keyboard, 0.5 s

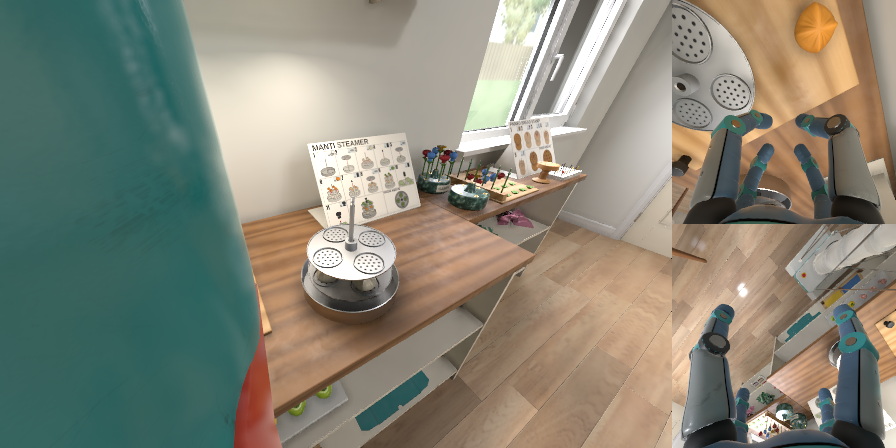R 328 -77 15, 0 100 0, -50 0 87, 126, tips 0 -73 123, 72 0 123, 0 72 123, -72 0 123. L -321 321 521, 13 99 2, -65 6 76, 38, tips 0 26 123, 26 0 123, 0 -25 123, -26 0 123. Base. Head 60 32. Camera 428, 0 53 85, 100 0 0

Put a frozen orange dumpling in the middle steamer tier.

L> a75 f23 w39 k3 q16 j6
